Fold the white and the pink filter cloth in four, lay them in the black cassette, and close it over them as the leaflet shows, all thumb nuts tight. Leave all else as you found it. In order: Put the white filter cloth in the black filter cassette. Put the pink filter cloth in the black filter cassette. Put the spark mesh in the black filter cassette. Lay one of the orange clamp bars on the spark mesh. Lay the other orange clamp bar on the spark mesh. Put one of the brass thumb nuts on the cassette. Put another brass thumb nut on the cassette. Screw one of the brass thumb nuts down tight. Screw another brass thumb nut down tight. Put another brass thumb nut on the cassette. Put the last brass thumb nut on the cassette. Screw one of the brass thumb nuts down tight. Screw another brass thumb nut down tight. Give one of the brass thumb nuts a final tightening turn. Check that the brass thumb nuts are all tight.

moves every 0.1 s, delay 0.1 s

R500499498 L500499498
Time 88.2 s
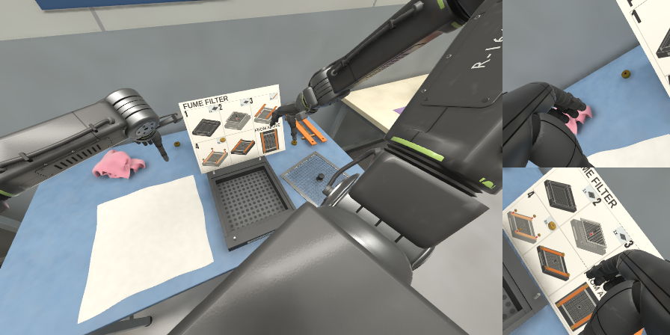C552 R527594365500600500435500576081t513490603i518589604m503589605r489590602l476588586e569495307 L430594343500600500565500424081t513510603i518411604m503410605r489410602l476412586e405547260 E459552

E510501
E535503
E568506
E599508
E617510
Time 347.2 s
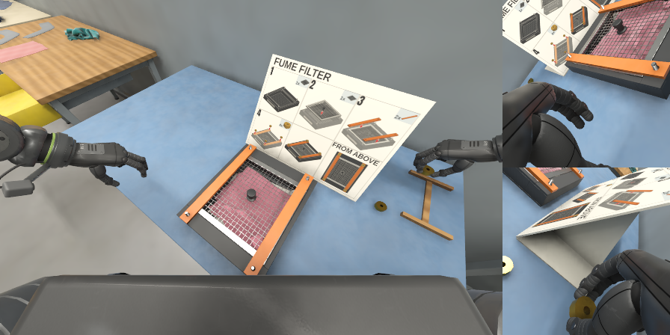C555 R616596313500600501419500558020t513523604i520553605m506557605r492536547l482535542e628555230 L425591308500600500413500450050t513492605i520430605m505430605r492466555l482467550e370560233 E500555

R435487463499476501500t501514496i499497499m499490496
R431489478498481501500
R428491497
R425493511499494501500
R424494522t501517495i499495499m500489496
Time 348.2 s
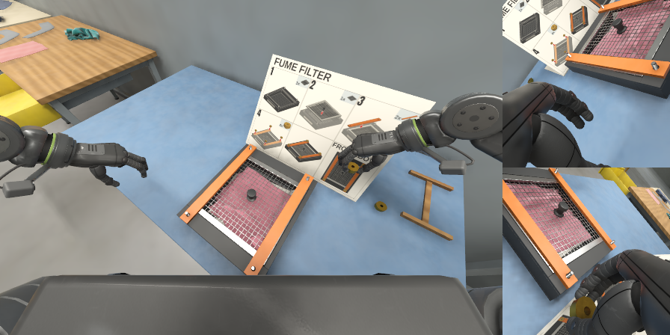C555 R561591315501600499406501533019t513523604i519554604m505557605r492536547l482535542e629553248 L425592308500600500413500450050t513492605i520430605m505430605r492466555l482467550e370560233 E500555

R428504542501503501500t501522492i499493498m500486494e472504582
R428505543501503501500 Le499496498
R429505543502503501500t501520493
R429504543502503501500t501519494i500495499m499487495
R429505543502503501500t500518494m499488495
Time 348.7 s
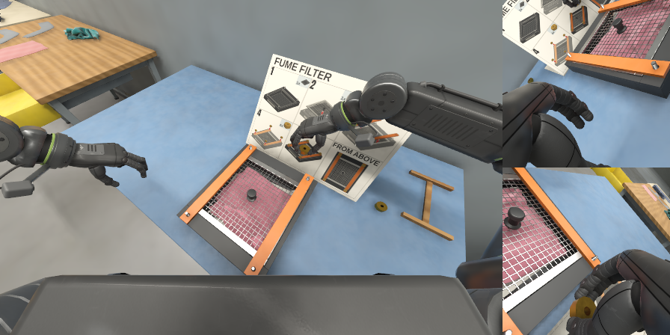C555 R532593333500600499407501537019t513523604i519553605m506557605r492536547l482535542e614555285 L425591307500600500413500450050t513492605i520430605m505430605r492466555l482467550e370559233 E500555

R430505543501503501500i499496499
R433507540501503501500t500516495i499496499m500489496e441502552
R438510537501503501500t500515495i499497499m500490496e444501543
R452518528t500514496e454507531
R467524519i500497499e467510520
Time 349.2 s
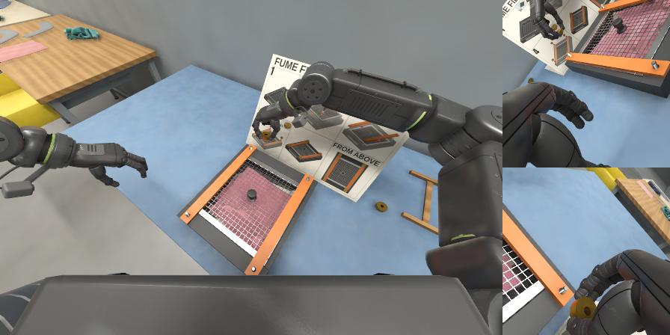C555 R507596349500600499408501540020t513523604i519554605m505558605r492536547l482535542e593556304 L425591307500600500413500450050t513492605i520430605m505430605r492466555l482467550e371559232 E500555

R482521510m500489496e482509510
R491513504t500516495e490508505
R497506501501501500500e496503502
hold
hold
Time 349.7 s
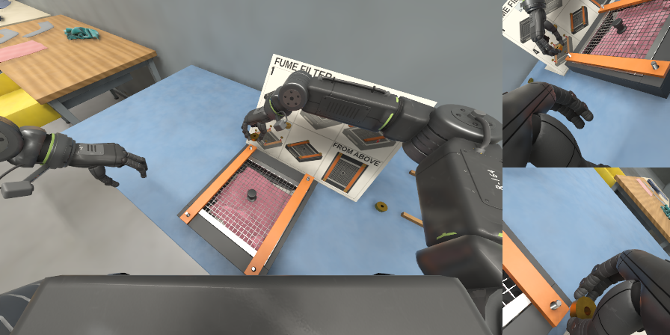C555 R502602352500600499409500541020t512523604i520553605m505558605r492536547l482535542e589558307 L425591307500600500413500450050t513492605i520430605m505430605r492466555l482467550e371559232 E500555

hold
R498501495t501516495i499496499m499488495
R495503490
R493504487
R493505486t501517494m500488495
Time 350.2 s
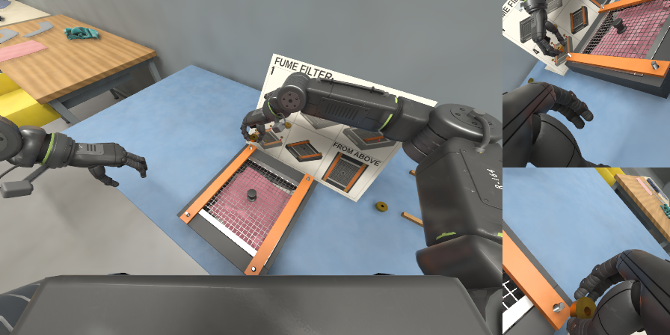C555 R501602350500600500409500541020t513523604i520553605m505558605r492536547l482535542e589558307 L425591307500600500413500450050t513492605i520430605m505430605r492466555l482467550e371559232 E500555

R495506489t501518494
R496506492i499495498
R498507495m500487495
R500507497
R501509498t500519494
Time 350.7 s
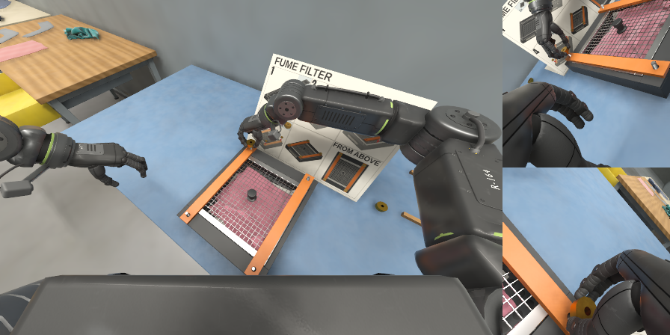C555 R499605347500600500409500541019t513524604i519553604m505558605r492536547l482535542e588559307 L425591307500600500413500450050t513492605i520430605m505430605r492466555l482467550e371559232 E500555

R501509499t501520493i499494499
Rm500486494
R501503499
hold
Rt500518494i500496498m500488495
hold
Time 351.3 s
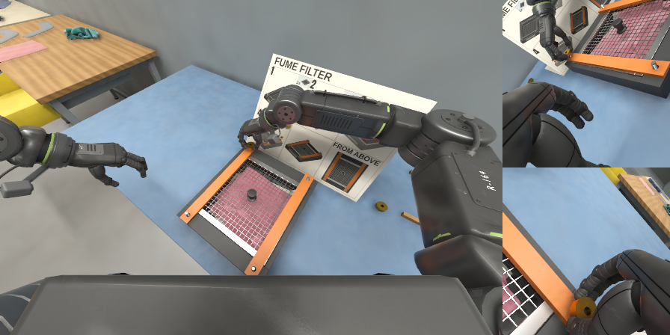C555 R499608347500600500409500541019t513523604i519553605m505557605r492536547l482535542e588561307 L425591307500600500413500450050t513492605i520430605m505430605r492466555l482467550e371559233 E500555

Rt500516495i500497499m500489496
Rt500513496m499491497
Rt500504499i500499500m500497499
Rt500499500i499500500m500501500
Rt500499500i500501500
Rt500499500i500502500m500502500
Rt500498500i500503500m500502500
Rt500494500i500507500m500506500r500499501l500500501
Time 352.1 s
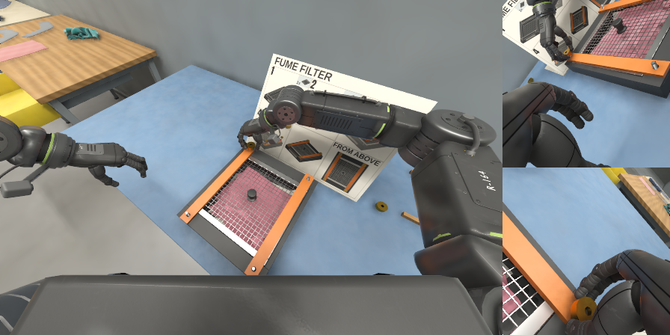C555 R499608347500600500409500541024t513521604i520555605m506560605r492536547l482535542e588561307 L425591307500600500413500450050t513492605i520430605m505430605r492466555l482467550e371559233 E500555

Rt500488500i500513500m500511500r500499504l500499503
Rt500489500i500512500r500499503l500498505
Rm500505500r500499505l500499503
Ri500504500r500499504
Rr500499504l500500501
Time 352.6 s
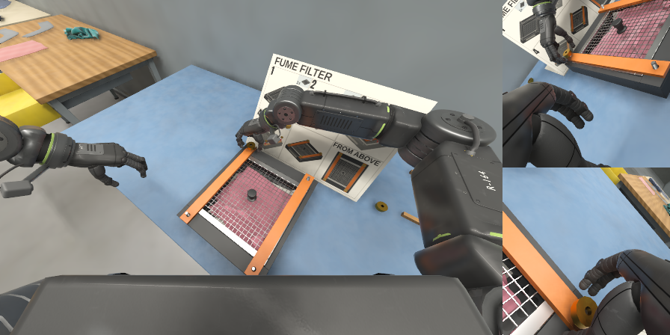C555 R499608347500600500409500541048t513509604i520569605m506570605r492534552l482533547e588561307 L425591307500600500413500450050t513492605i520430605m505430605r492466555l482467550e371559232 E500555

Rr500500502
R501497499l500500501
R501492499r500500501l500500501
R503482498l501500501
R508472495l501500502
R522468488500499500500
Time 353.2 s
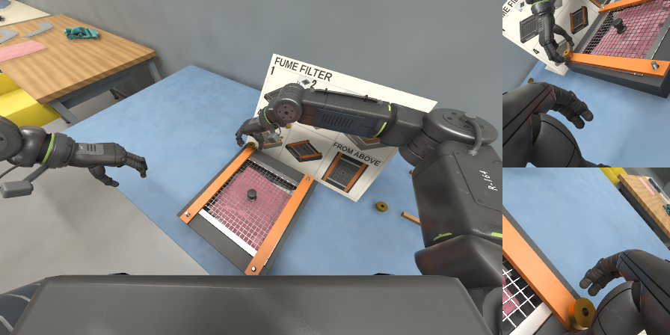C555 R499606347500600500409500541049t513508604i520570605m506570605r492534555l482533548e588560307 L425591307500600500413500450050t513492605i520430605m505430605r492466555l482467550e371559232 E500555

R537469481500498500500
R554474473e548489467
R565479467500497500500e556490456
R572482463500497500500e559491446
R574485461500496500500
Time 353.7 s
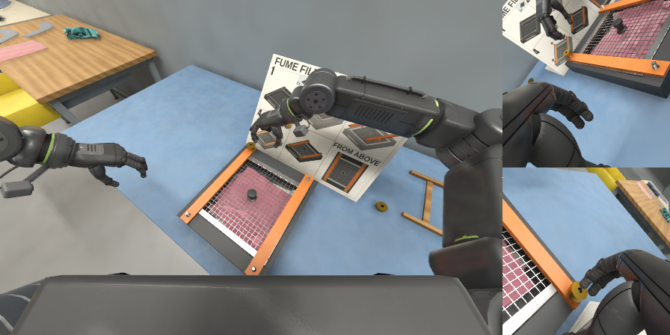C555 R514595340500600501408500539049t513508604i520570605m506570605r492534556l482533550e602556298 L425591307500600500413500450050t513492605i520430605m505430605r492466555l482467550e371559232 E500555

R574489459
R574492458499497500500
R574495456499497500500
R574496456499497500500
R574498457
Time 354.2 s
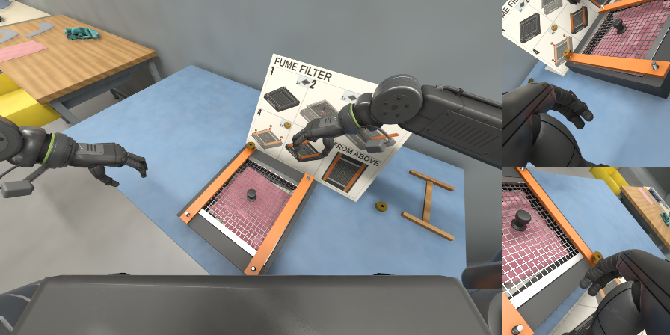C555 R542590325499600502407499536049t513508604i520570605m506570605r492534556l482533550e622554271 L425591307500600500413500450050t513492605i520430605m505430605r492466555l482467550e370559233 E500555

R574499459499498499500
R576501462
R577503464
R579504466e498496433
R579505469e494497443
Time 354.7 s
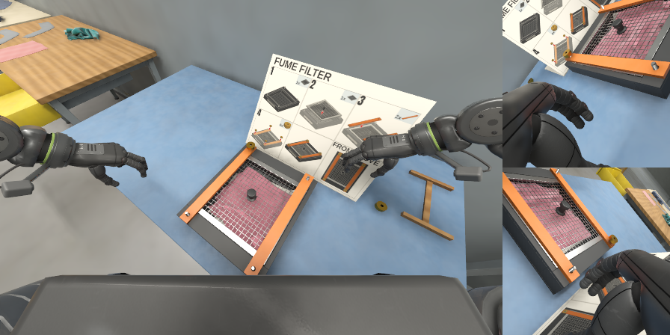C555 R571590310499600502406499534049t513508604i520570605m506570605r492534556l482533550e629552239 L425591308500600500413500450050t513492605i520430605m505430605r492466555l482467550e370559233 E500555

R577506479499503500500e494499459
R575508491499508500500e496501474
R572510511499516500500
R569513528499524499500
R567515542499529499500
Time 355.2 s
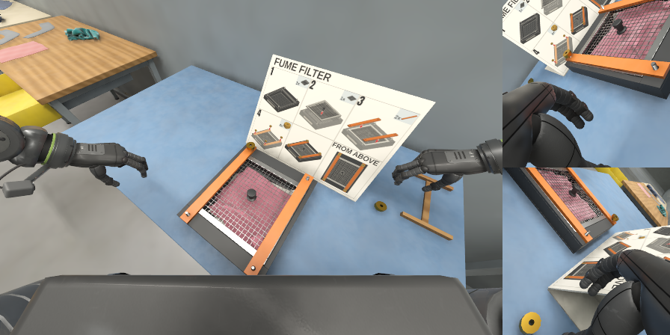C555 R603594305498600501410498543049t513508604i520570605m506570605r492534556l482533550e627552224 L425592308500600500413500450050t513492605i520430605m505430605r492466555l482467550e370559233 E500555

R563515550500532499500
R555515557500535498500
R545516563500538498500
R533517570500541498500
R523518574501541498500
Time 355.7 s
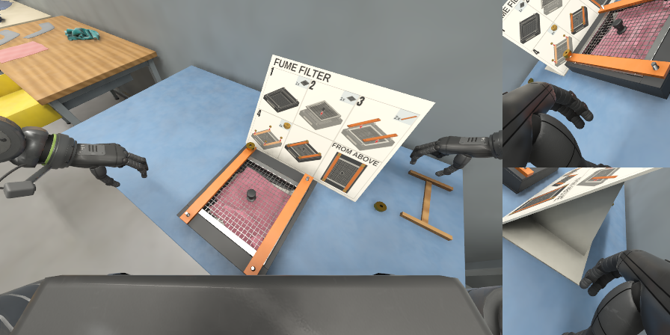C555 R625600325499600499437500578049t513508604i520570605m506570605r492534556l482533550e629553239 L425592308500600500413500450050t513492605i520430605m505430605r492466555l482467550e370559233 E500555

R513520570502536499500
R506523562502528499500
R500528550502517499500
R496529539
R495523525501504498500
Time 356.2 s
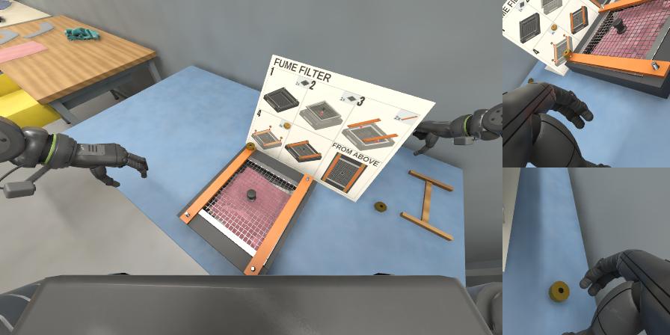C555 R630608348499600500471500596049t513508604i520570605m506570605r492534556l482533550e627556254 L425592307500600500413500450050t513492605i520430605m505430605r492466555l482467550e370559233 E500555

hold
hold
hold
hold
hold
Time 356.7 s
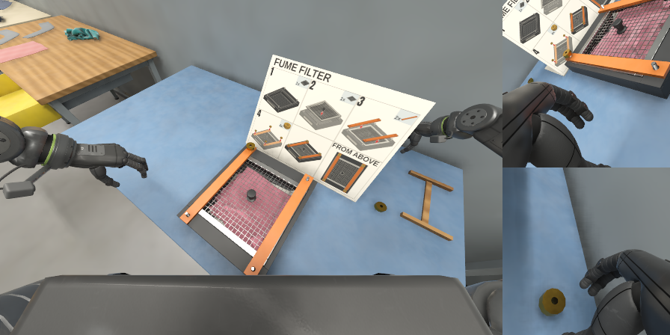C555 R629613355500600500474500597049t513508604i520570605m506570605r492534556l482533550e626558260 L425592307500600500413500450050t513492605i520430605m505430605r492466555l482467550e370559233 E500555

hold
hold
hold
R499499500
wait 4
R493504498500500501500
R487509497500499501500
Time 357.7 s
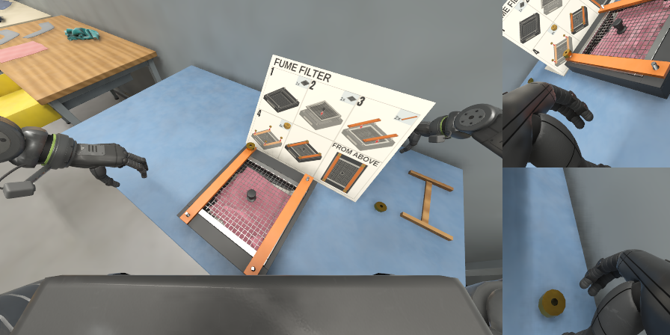C555 R629614355501600500474500597049t513508604i520570605m506570605r492534556l482533550e626558261 L425592307500600500413500450050t513492605i520430605m505430605r492466555l482467550e370559233 E500555

R484513497
R486514497
R490515498
R494516498
R497512499
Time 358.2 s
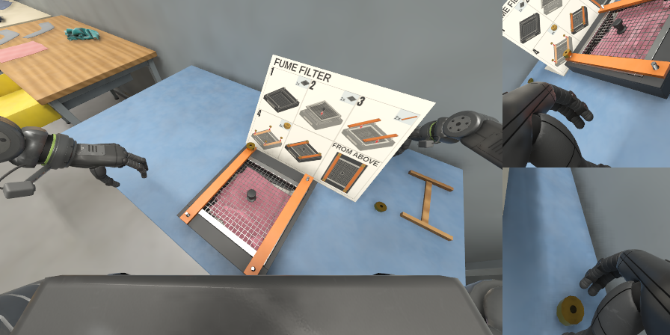C555 R624618355500600500474500596049t513508604i520570605m506570605r492534556l482533550e626559260 L425592307500600500413500450050t513492605i520430605m505430605r492466555l482467550e370559233 E500555

hold
R500502499
hold
hold
Rt500504500i500497500m500497500
Rt500509500i500491500m500492500
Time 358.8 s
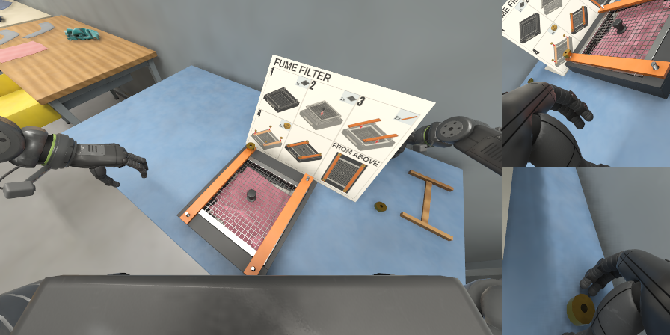C555 R623621355500600500474500596048t513509604i520570605m506570605r492534556l482533550e626560261 L425592307500600500413500450050t513492605i520430605m505430605r492466555l482467550e370559233 E500555

Rt500512500i500488500m500488500
Rt500511500i500488500m500488500
Rt500503500i500499500m500499500
Rt501516496i499493499m499493498r500500498l500500499
Rt503528489i498487496m499487494l500500498
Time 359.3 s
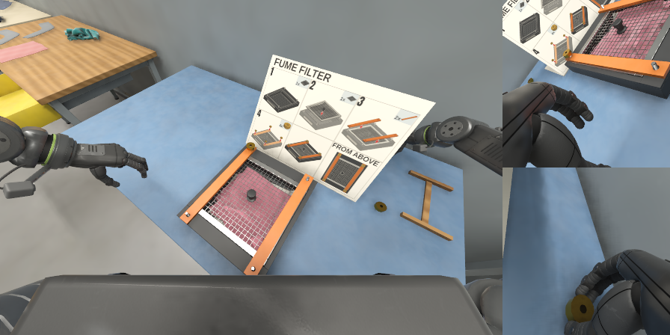C555 R623621354500600500474500596025t513521604i520558605m506559605r492534555l482533550e626560261 L425592307500600500413500450050t513492605i520430605m505430605r492466555l482467550e370559233 E500555

Rt504533485i498483494m499483493r500500497
Ri498482494l500500498
Rt504533485i498480493m499482493r500500498l501500498
Rt504533484i498479493r500500498
Rm500483493r500500498l500500498
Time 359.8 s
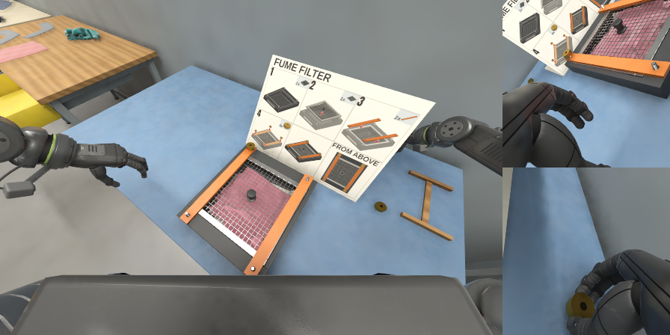C555 R623621354500600500474500596020t513524604i521557605m503555604r492534552l483533546e626560261 L425592307500600500413500450050t513492605i520430605m505430605r492466555l482467550e370559233 E500555

Rt504532485i497481493m501486494r500500498
Rt503528488i496485495m501488495r500500498l500500498
Rt503524491i496487496m501491496r500500498
Rt502518494i497490497m501493498l500501498 L500499499
R500494499t502516495i498491497m501494498r499501498e500494501 L500495499e500497501
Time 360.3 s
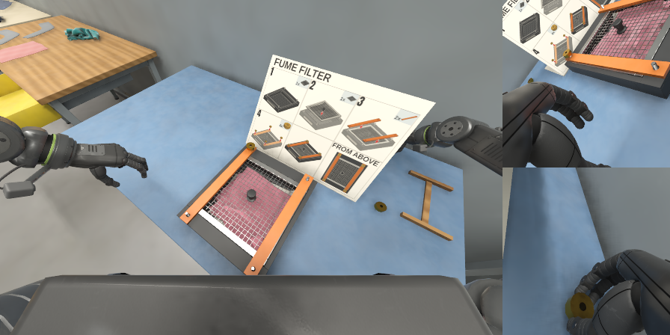C555 R623621355500600500474500596021t512523604i521557605m505556605r492534549l482534544e626560261 L425592307500600500413500450050t513492605i520430605m505430605r492466555l482467550e370559233 E500555

R500486499t502515495i498490497e500486501 L500487499e500489501
R500476499l500501499e500477500 L500477499e500479501
R499468499t502521493i498487496m500491496r500501499e500471500 L499469499e500472501
R499464499t502523492i497486496m500490496e500468500 L499464499e500468501
R499464499t503526490i497484495m500488495r500501500e500468500 L499464499e500468501
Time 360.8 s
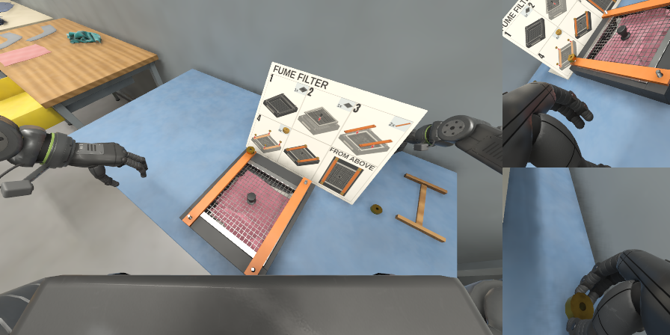C555 R623620354500600500474500596021t513523604i520557605m505556605r492535547l482535542e626559261 L425591307500600500413500450050t513492605i520430605m505430605r492466555l482467550e370559233 E500555

R500468499t503527489r500501500e500468501 L500468499e500468501
R500476499e499473502 L500476499e500472500
R500485499t503526490i498485495m500489496
Rt503525491m500490496
hold
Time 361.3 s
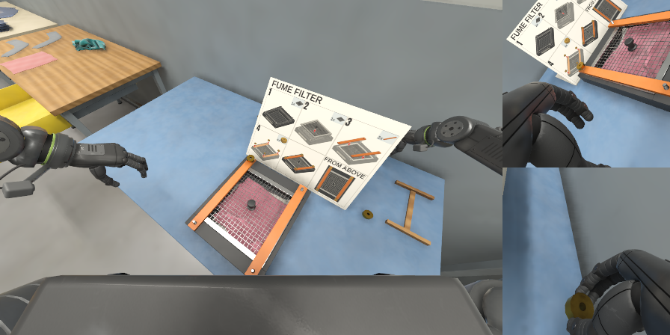C555 R623622354500600500474500596021t512523604i520557605m505556605r492536547l482535542e626560261 L425592307500600500413500450050t513492605i520430605m505430605r492466555l482467550e370560233 E500555

Rt503523491i498486495
Rt503522492i498486496m500491497
Ri498487496
hold
R500497492500497500500t502521493 L501501503500499500500t500497500i500504501m500504500
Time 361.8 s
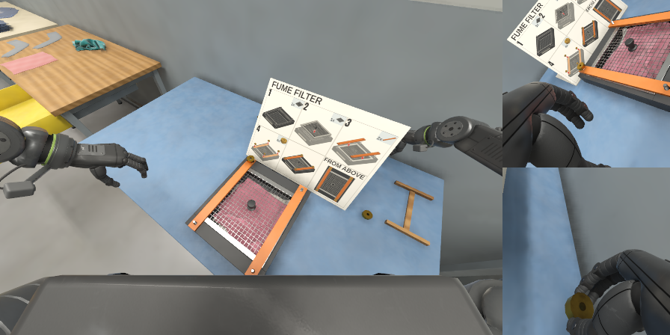C555 R623621354500600500474500596021t512523604i521557605m505556605r492536547l482535542e626559261 L425592307500600500413500450050t513492605i520430605m505430605r492466555l482467550e370559233 E500555

R501494470500489500500t502520493m500491497 L506504516500496500500t500496500m500505500
R502490446500480500500 L511507531500492500500t500496500i500504500
R503487429500473500500m500492497 L515509541500489500500t500494499i499503499m500503499
R501484422500469500500 L518511544501488500500t500501500i500501500m500501500
R493484423500467501500e504485445 L520512543501485500500t500499500
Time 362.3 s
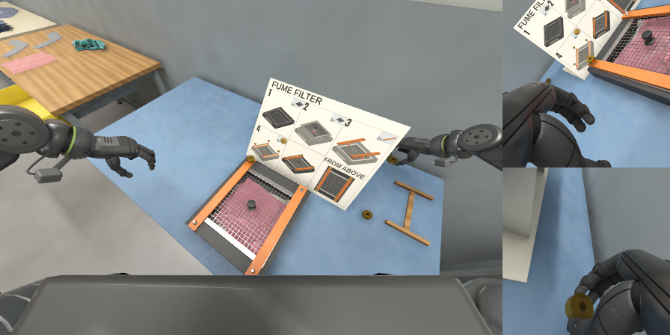C555 R624619339500600500455500589021t512523604i521557605m505556605r492536547l482535542e628557250 L428594317500600499418499443039t513486604i520435605m505435605r492466555l482467550e370556241 E500555

R481484427499465501500i497487496e501488450 L521514539501483499500i500499500
R466486433499463501500e499493458 L524515534502478499500
R453486439499460501500 L526515528502475499500
R444487443499459501500 L529516524502472500500
R439488450499458501500t503521493m500491497 L529515521501471500500
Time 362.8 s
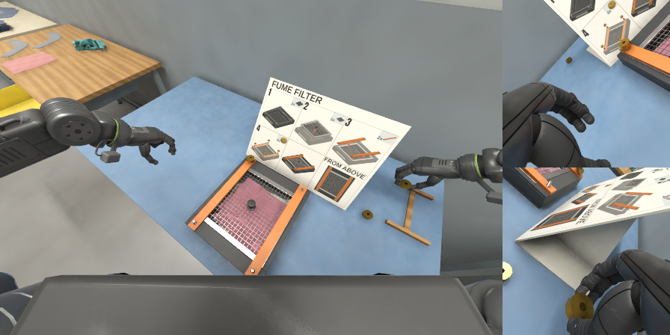C555 R612612310501600501415500553021t512523604i520557605m505556605r492536547l482535542e628551229 L438600332500600499439499421040t513487605i520434605m505435605r492466555l482467550e372550260 E500555

R434490463499459501500 L529514517501469500500
R430492480499460501500 L529512512501467500500
R426494498499461501500 L528510507502465500500
R423495511499462501500 L528508503502464500500
R422496518499462501500 L527507501502463499500e529496547
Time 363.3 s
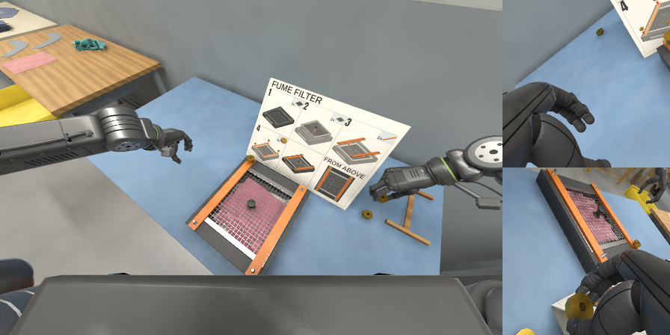C555 R588610303501600500400501508021t512523604i519557605m505556605r492536547l482535542e628551232 L448605337499600499474499403040t513487605i520434605m505435605r492466555l482467550e377548274 E500555

R421497522500463501500 L526507499502463499500e535490549
R422498526500465501500 L525506498501463499500e540483549
R423500529500466501500 L523506496501463500500e549468549
R425502532500468501500e460508594 L521505495500463500500e560453546
R426503535501470501500e449494592 L519505494501463501500e569444541
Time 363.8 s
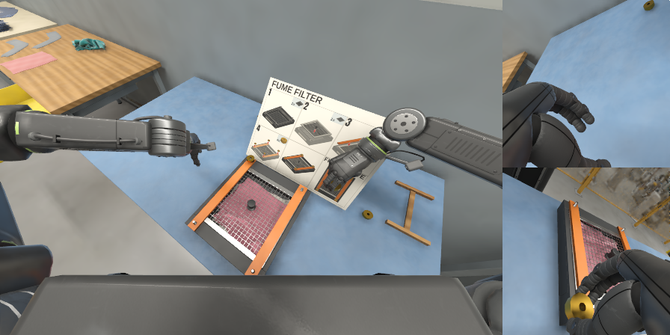C555 R555610314500600499410499456021t512523604i519557605m505556605r492536547l482535542e621560271 L459608336501600499528499404040t513487605i520434605m505435605r492466555l482467550e395540295 E500555

R427504537501471500500e439481588 L517504494501463501500e572445533
R434503534501474500500e436475576 L513503494501466501500e567456524
R454502524501481500500e451479551 L508501495501476501500e547472514
R475500512502490500500 L504500496
R490499504
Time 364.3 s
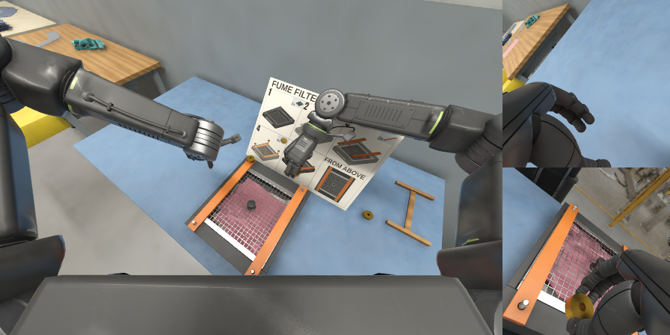C555 R533611325500600498428499431021t512523604i519557605m505556605r492536547l482535542e604554296 L464610334500600500562500421040t513487605i520434605m505435605r492466555l482467550e415525303 E500555

R497499500
hold
hold
hold
hold
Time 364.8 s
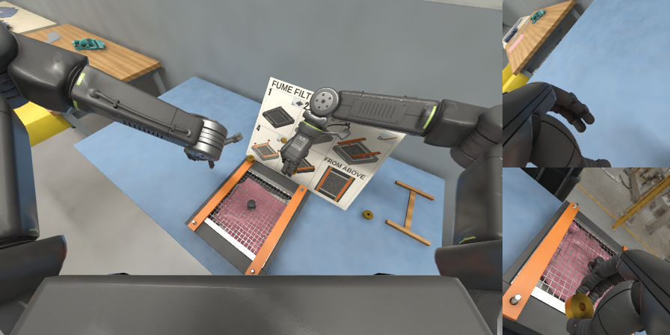C555 R532611326500600500429500429021t512523604i519557605m505556605r492536547l482535542e601552298 L464610334499600500564501423040t513487605i520434605m505435605r492466555l482467550e418524304 E500555

B500502496
B501508485
B502516472
B503523459
B504529448
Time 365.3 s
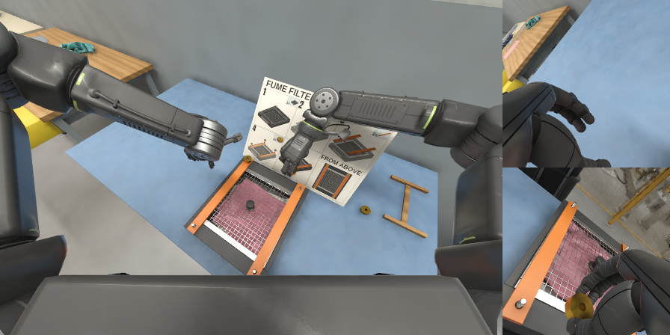C555 R531611327499600500429500429021t512523604i519557605m505556605r492536547l482535542e600552300 L464610334499600500564501423040t513487605i520434605m505435605r492466555l482467550e417524303 E500555

B505534438
B506538431
Rt502520493 B507541426
B507542424
B507541424
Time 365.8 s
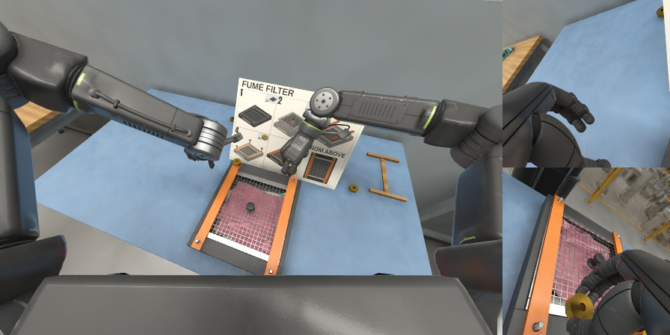C555 R532611327500600500429500430021t512523604i519557605m505556605r492536547l482535542e601552301 L464610334499600500564501423040t513487605i520434605m505435605r492466555l482467550e418524302 E500555

B507539427
B506537433
B505533441
B504527451
B503520463
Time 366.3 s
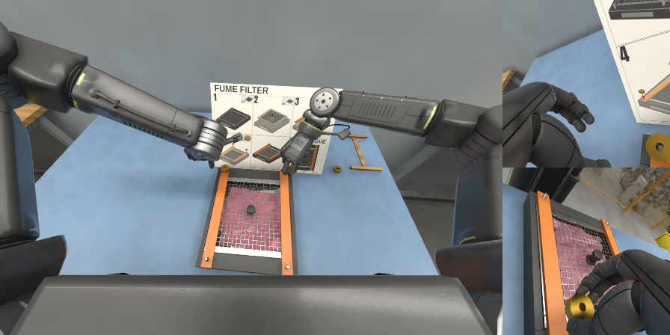C555 R532611326500600500429500430021t512523604i519557605m505556605r492536547l482535542e602552298 L465610334500600500564500423040t513487605i520434605m505435605r492466555l482467550e419524305 E500555

B501513476
B500506489
hold
L501499499
hold
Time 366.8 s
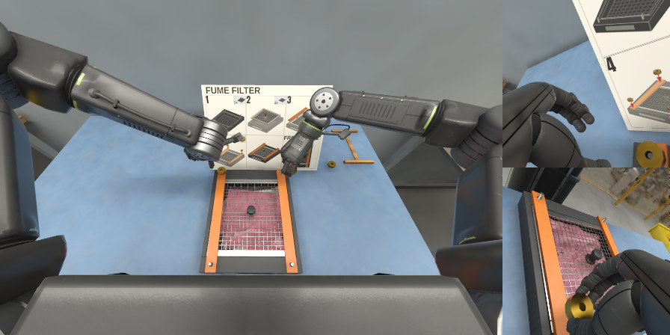C555 R532611326500600500429500430021t512523604i519557605m505556605r492536547l482535542e601552298 L464610334499600500564501423040t513487605i520434605m505435605r492466555l482467550e418524305 E500555

hold
hold
hold
hold
R489501510500485500500e474493519 L507504495500501500500e512497504
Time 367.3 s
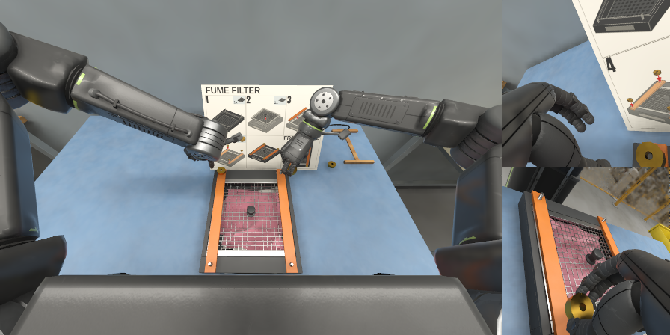C555 R532611326500600500429500430021t512523604i519557605m505556605r492536547l482535542e601552298 L464610334500600500564501423040t513487605i520434605m505435605r492466555l482467550e418524304 E500555

R479504520500470500500e447483534 L514509491e523495507
R473509526500460500500e424468541 L517514490500502499500e532492508
R474513525500461499500e416461536 L515517491e533493507
R481517519501473499500e431472524 L511519492e527500508
R488519513502485499500e454489514 L507519493
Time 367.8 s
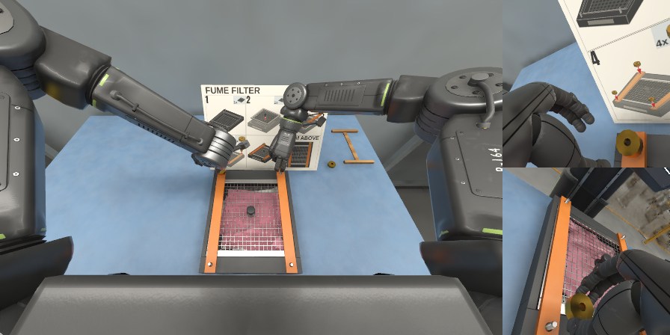C555 R523615334500600498465499406021t512523604i519557605m505556605r492536547l482535542e577542310 L470615331500600500562500422040t513487605i520434605m505435605r492466555l482467550e428521307 E500555

R495515506 L505514495
hold
R500504500 L502503499
hold
Rt501520493i498486495m501492496
